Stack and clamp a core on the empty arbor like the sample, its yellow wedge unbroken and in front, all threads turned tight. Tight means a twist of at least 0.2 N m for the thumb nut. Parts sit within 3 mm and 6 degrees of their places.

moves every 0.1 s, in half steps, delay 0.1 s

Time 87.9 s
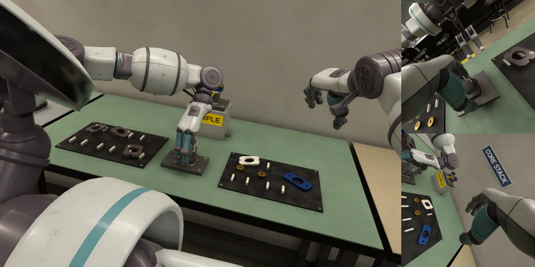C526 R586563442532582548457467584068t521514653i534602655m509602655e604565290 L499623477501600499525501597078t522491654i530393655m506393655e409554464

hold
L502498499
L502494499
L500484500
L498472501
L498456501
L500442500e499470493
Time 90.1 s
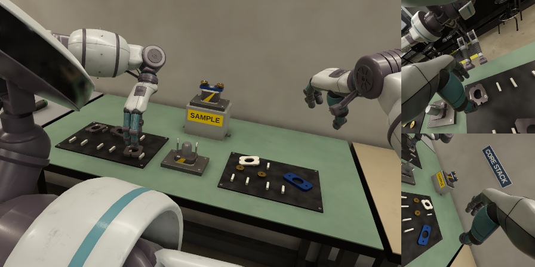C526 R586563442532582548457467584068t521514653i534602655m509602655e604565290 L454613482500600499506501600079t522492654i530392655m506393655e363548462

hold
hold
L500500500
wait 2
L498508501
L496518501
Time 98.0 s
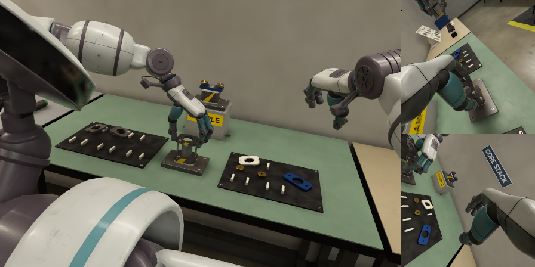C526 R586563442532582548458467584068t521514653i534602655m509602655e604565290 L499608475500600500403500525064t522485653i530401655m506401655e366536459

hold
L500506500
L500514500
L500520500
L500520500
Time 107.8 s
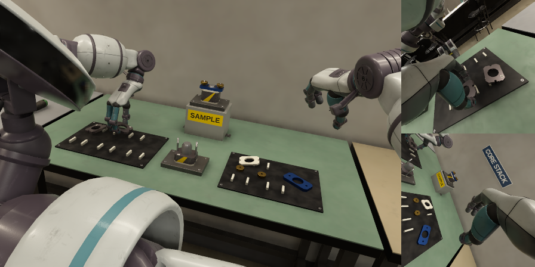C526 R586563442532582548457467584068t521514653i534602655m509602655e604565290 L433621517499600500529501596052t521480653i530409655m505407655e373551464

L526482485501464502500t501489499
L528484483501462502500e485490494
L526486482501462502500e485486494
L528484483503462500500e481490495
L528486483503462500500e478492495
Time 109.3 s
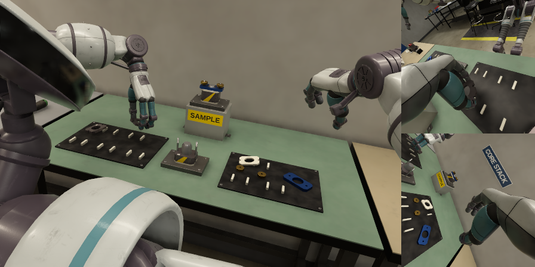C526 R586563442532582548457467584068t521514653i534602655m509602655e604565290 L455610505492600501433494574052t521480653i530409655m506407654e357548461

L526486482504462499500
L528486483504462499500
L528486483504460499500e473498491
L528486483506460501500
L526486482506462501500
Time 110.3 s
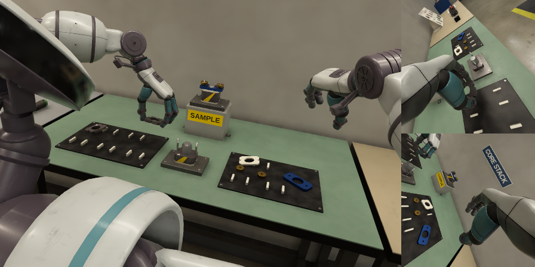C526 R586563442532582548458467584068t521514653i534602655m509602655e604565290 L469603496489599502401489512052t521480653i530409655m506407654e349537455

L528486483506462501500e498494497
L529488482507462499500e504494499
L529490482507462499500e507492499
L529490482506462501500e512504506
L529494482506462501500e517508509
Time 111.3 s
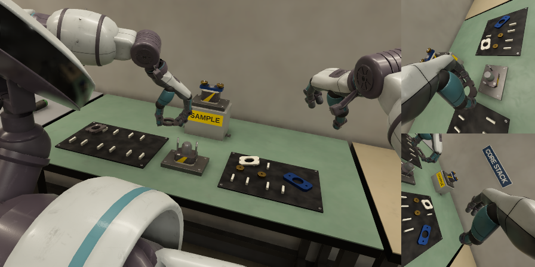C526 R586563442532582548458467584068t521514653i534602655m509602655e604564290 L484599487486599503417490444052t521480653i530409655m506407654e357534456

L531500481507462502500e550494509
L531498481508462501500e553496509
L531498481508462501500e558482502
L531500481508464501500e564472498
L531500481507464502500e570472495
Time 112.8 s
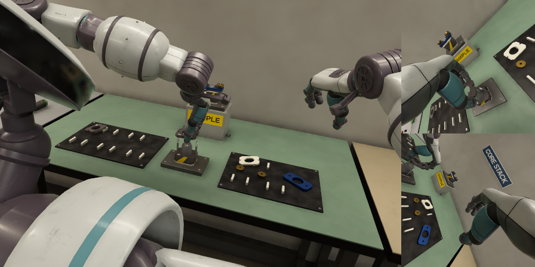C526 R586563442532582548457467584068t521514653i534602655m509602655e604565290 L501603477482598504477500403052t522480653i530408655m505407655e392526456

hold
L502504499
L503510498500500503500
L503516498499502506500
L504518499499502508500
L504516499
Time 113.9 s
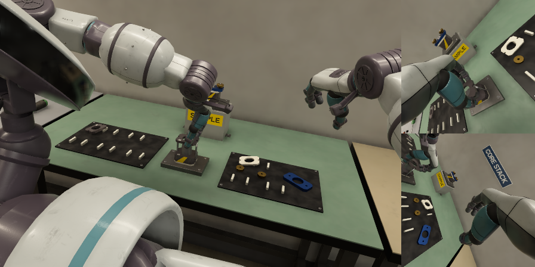C526 R586563442532582548457467584068t521514653i534602655m509602655e604565290 L502608476478597504476498403052t522480653i530408655m505407655e396528457

hold
L500506500t499489499e503496498
L500516500
L499520498
L500520500
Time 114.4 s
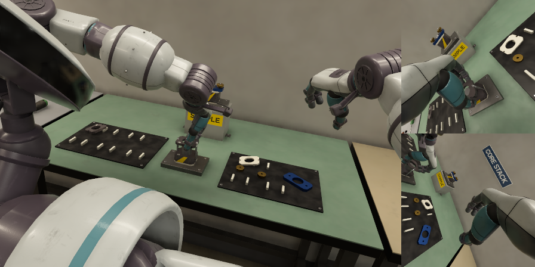C526 R586563442532582548458467584068t521514653i534602655m509602655e604565290 L502611476478597504476498403052t521480654i530408655m505407655e396528457

L500518500
L500518500
L500520500
L500524500t501490499m501503500
L500522500
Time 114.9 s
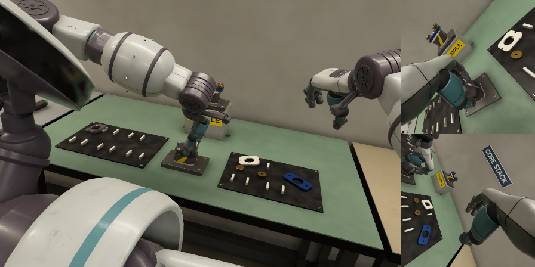C526 R586563442532582548458467584068t521514653i534602655m509602655e604565290 L502616476478597504476498403052t521480654i530408655m505407655e397531459

L500516500e507500499
Le503494498
hold
Lt501491499i500506499m500502500
hold
L500502500t501494499i500505499
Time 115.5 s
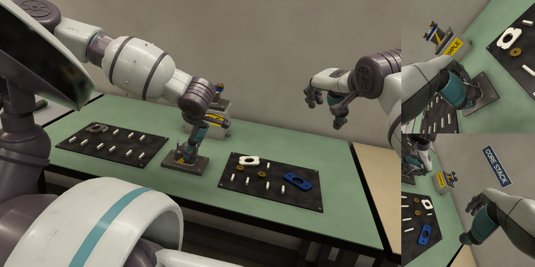C526 R586563442532582548457467584068t521514653i534602655m509602655e604565290 L502619476478597504476499403052t521480654i530408655m506407655e398532459

Lt500498500i500502500m500501500
Lt499500500i500499500m500500499
Lt500501500m500499500
Li500499500m500499500
Lt500501500i500499500m500498500
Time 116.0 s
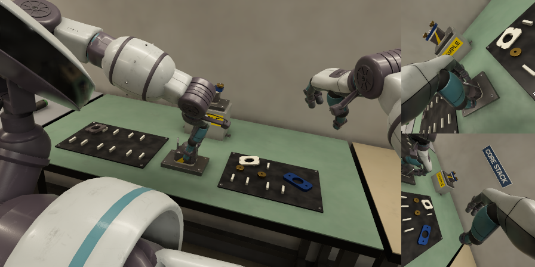C526 R586563442532582548458467584068t521514653i534602655m509602655e604565290 L502619476478597504476498403055t521482654i530407655m506406655e398532459

Lt500503500i500497500m500497500
Lt500505500i500493500m500494500
Lt500503500i500494500
Lt500500499
Lt500499500
L500496500t500499500
L500492500m500500499
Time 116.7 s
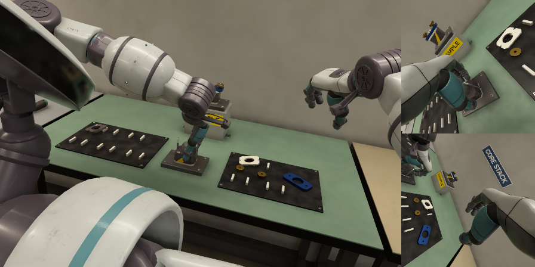C526 R586563442532582548457467584068t521514653i534602655m509602655e604565290 L502619476478597504476498403064t521484653i530400655m506400655e398532459

L500478500
L500464500
L500446500
L498436501e490470487
L498430501e490464485
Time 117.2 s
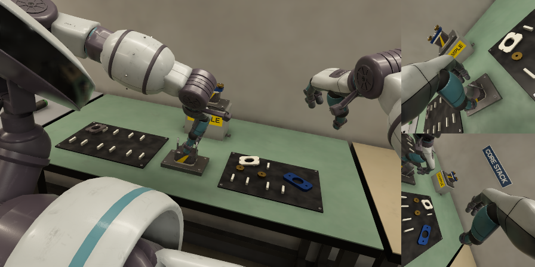C526 R586563442532582548457467584068t521514653i534602655m509602655e604565290 L502612476478597504476498403064t521484653i530400655m506400654e396530458

L500436500e491486495
L502448499e491508505
L500466500e495514507
L500482503
hold
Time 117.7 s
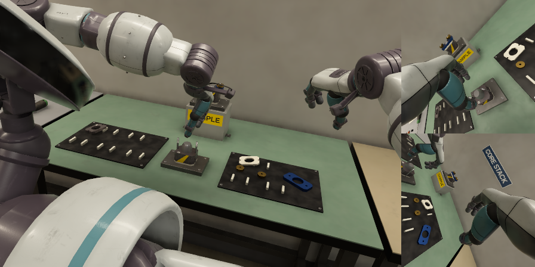C526 R586563442532582548457467584068t521514653i534602655m509602655e604565290 L502597476478597504476498403064t521484653i530400655m506400654e393527457

hold
hold
hold
Lt500503501i499496501m500506498
Lt500512501i496486501m500521487
Lt500520500i493479500m501538466
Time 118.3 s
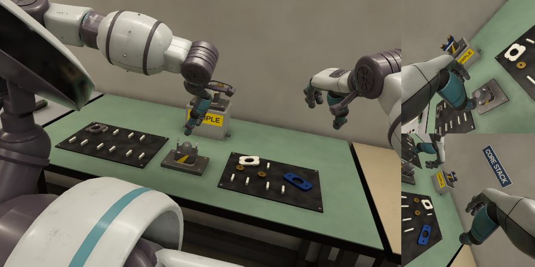C526 R586563442532582548457467584068t521514653i534602655m509602655e604565290 L502596476478597504476498403065t521485654i530399655m506401654e393527457

Lt501521499i493480498m502538450
Lt500519497i495486497m502521457
Lt500511498i498492498m501508474
Lm501502490
Lm500501496
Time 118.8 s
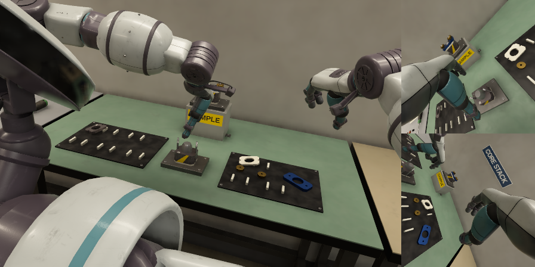C526 R586563442532582548457467584068t521514653i534602655m509602655e604565290 L502596476478597504476498403084t521512652i522373653m508445597e393527457

Lm500500498
L498500501500502500500t500499500i500501500
L491502505499506498500t500495501i499504501
L479504509496512498500t500492501i499507501
L462506517495520497500t500490501i500510501
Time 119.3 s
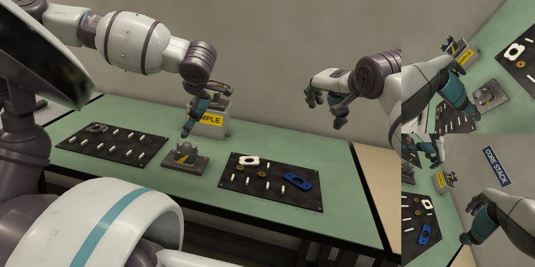C526 R587563442531582548458467584068t521514653i534602655m509602655e604565290 L501596477478598504473498404081t521511652i521373653m508446593e392527457

L450508524493528495500t500490501i500511501
L441510529492532493500t500489500i500510500e397528505
L437510530492534493500t500489500i500510500e390530500
L435508531492536493500t500489500i500510500e391538497
L436510532491538492500t500491497i500511494e394548495
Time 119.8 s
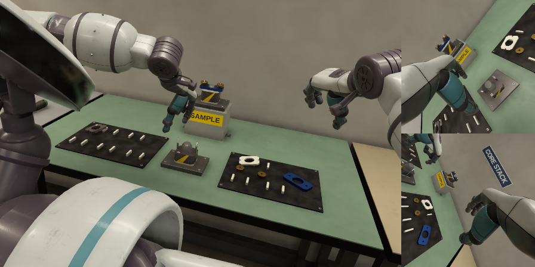C526 R586563442531582548457467584068t521514653i534602655m509602655e604565290 L487599483483598504448495415056t522494653i521391654m508446593e370534459

L436512532491538492500t500491491i500506497e397546489
L435512531492536493500t500496497i501505493
L435510531494536492500t500498496
L438512531494536492500t500499498i500501498
L436512532494536492500t501495496i500501502m500500499
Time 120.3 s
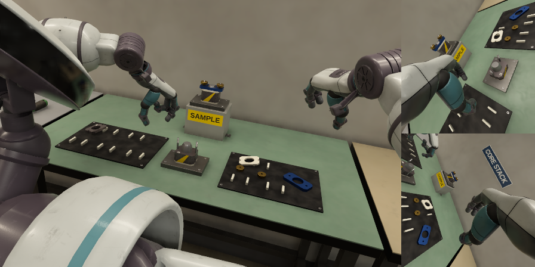C526 R586563442531582548457467584068t521514653i534602655m509602655e604564290 L471601491490599503422494437040t522484648i522402647m508446593e344545456

L438514531495538494500t500499498i500500499m500500499e431542478
L437514530497538492500m501500500e439540477
L437512530494536492500m500500501e447536478
L436512532494536492500
L436512532495538494500
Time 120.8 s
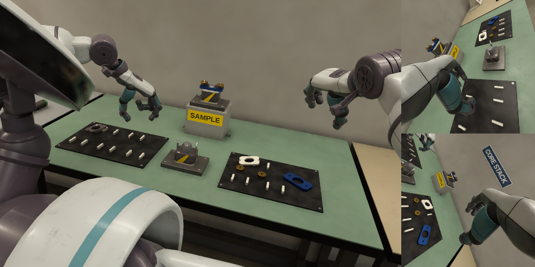C526 R586563442532582548457467584068t521514653i534602655m509602655e604565290 L454605499498600502406498467039t522482645i522402646m509446593e327557450

L438514531497538492500
L438514531497536492500
L438514531498536494500e484528492
L436512532499538493500e487522493
L438512531499538493500e492524496
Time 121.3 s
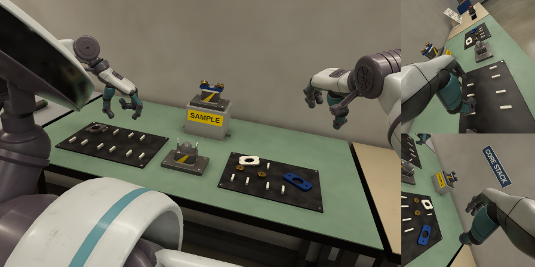C526 R586563442532582548457467584068t521514653i534602655m509602655e604565290 L438608507505600501400505500039t522482645i522401646m508446593e319567447

L438514531501538494500e497526500
L438516531501538494500e507520505
L438512531501536494500e507514505
L438512531501536494500e512512508
L440518530501536494500e518516514
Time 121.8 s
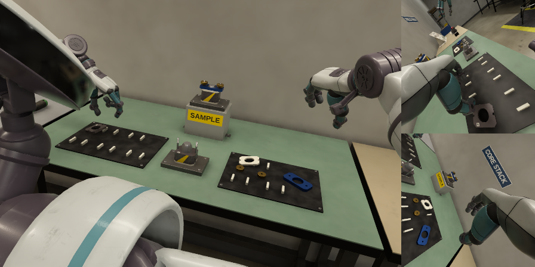C526 R586563442532582548457467584068t521514653i534602655m509602655e604564290 L421612515512599500406511533039t522482645i522401646m508446593e318572446

L450514527501532494500
L459520519500526497500
L473518514500516500500
L486514508500510503500
L495508504500504503500
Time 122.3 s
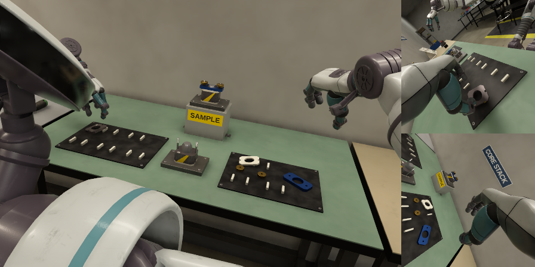C526 R586563442532582548457467584068t521514653i534602655m509602655e604565290 L410616521517599497417515554039t522482645i522401646m508446593e322576449

hold
hold
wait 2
L500508500
L499518498
L497530500498500501500
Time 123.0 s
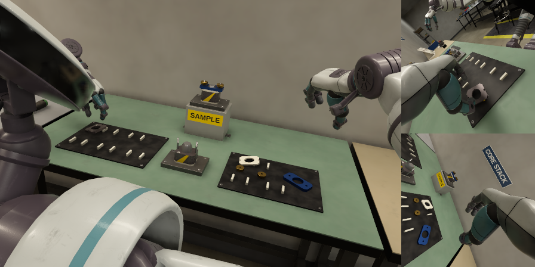C526 R586563442532582548458467584068t521514653i534602655m509602655e604565290 L410617521515599497418514555039t522482645i522401646m508446593e322577449

L497538500
L497540500e499510498
L500534500e498508497
L500526500e499508498
L500520500e500508500
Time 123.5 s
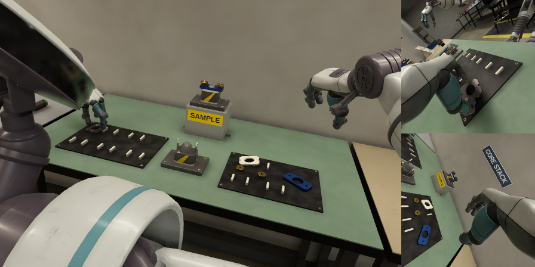C526 R586563442532582548457467584068t521514653i534602655m509602655e604564290 L409626521515599497417514555039t522482645i522401646m508446593e322579449

L500510500e499502498
hold
L500504500499500498500t500501500
hold
hold
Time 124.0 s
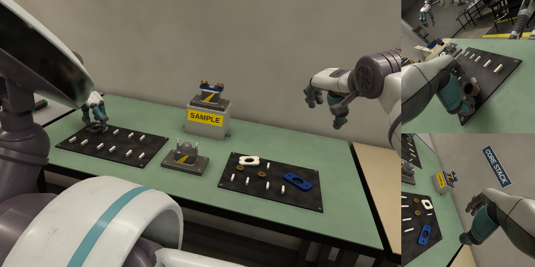C526 R586563442532582548457467584068t521514653i534602655m509602655e604564290 L409628520515599497417514555039t522482645i522401646m508446593e322580449

hold
L500508500t501497494i501503494
L501510502t502496492i502504492
L501510502t502496492i502504492
L503506500t501496493i501504494
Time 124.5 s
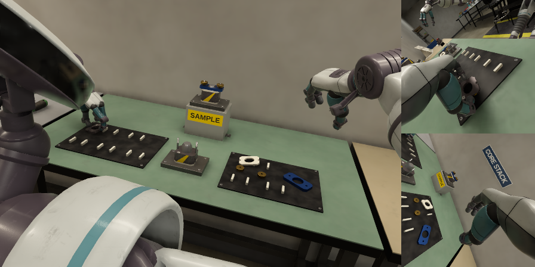C526 R586563442532582548458467584068t521514653i534602655m509602655e604564290 L409629521515599496417515554033t523479638i524405639m508446593e322581449

L502506499t501496496i499500500
Lt500496498i499499502
L500504500t500498502i501504499m500500499
Li501507497m500500497
Lt500498502m500500496
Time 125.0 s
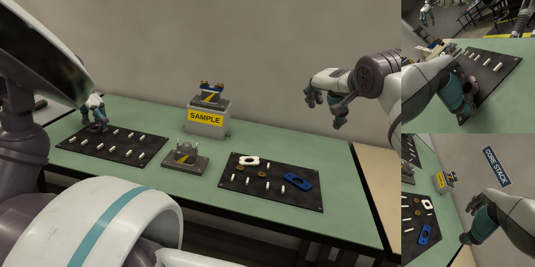C526 R586563442532582548457467584068t521514653i534602655m509602655e604564290 L410630520516599496417515554030t524476635i524406637m508445593e322581449

Lt500498501i501504499
Lm500500498
hold
hold
L498500501
L498492501
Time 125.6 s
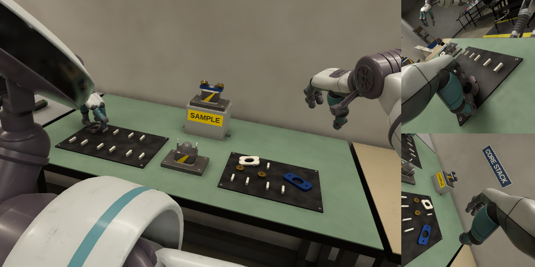C526 R586563442532582548458467584068t521514653i534602655m509602655e604564290 L410630520515599496417515554030t524477636i525407636m508445589e322581449

L500480500
L500470500t500497499i500503499
L500464500t500496496i500504498m500500499
L500468500t500496496e501484502
L500482500t500502498i500501500m500500504e500488500
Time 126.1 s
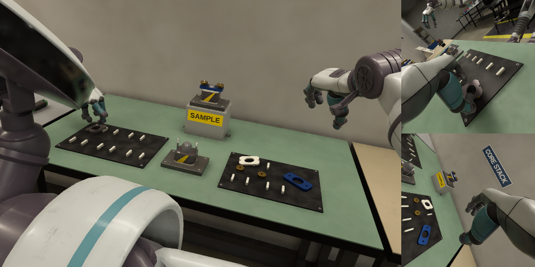C526 R586563442532582548458467584068t521514653i534602655m509602655e604564290 L410623521516599496417515554023t524473634i525412634m508445588e322580449

Lt500501500i500503501e500494500
Lt500497501i500503501m500500504
Lt500496501i500504501
Lt500496500i500505500
Lt500496500
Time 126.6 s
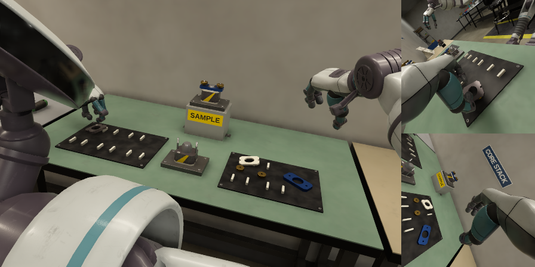C526 R586563442532582548457467584068t521514653i534602655m509602655e604564290 L410622521515599496417515554019t524470634i525417635m508446593e322578449

Li501505500
Lt500497500i501505500
Lt500497500i501505500
Lt500497500i500505500
Lt500496500i500505500
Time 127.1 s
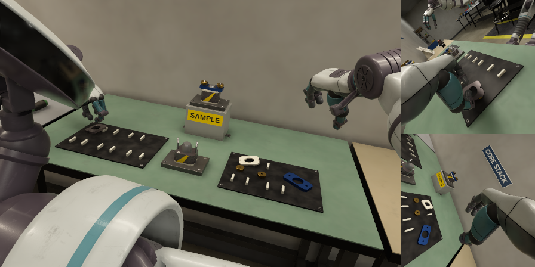C526 R586563442532582548457467584068t521514653i534602655m509602655e604564290 L410622521516599496417515554010t524465634i527424635m508446593e322578449

Lt500496500i500505500
Lt500496500i501505500
Lt500496500i501505500
Lt500496499i501505500
Lt500495500i500504500
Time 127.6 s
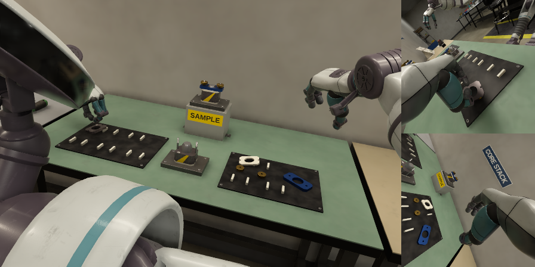C526 R586563442532582548458467584068t521514653i534602655m509602655e604564290 L410622521516599496417515554000t524459634i528432635m508446593e322578449

Lt500497500i499497500
L503502498t500502500i499490500
L506504495498502501500t500507500i499487500
L514508492497502502500i499490500
L518512488497502505500i499495500
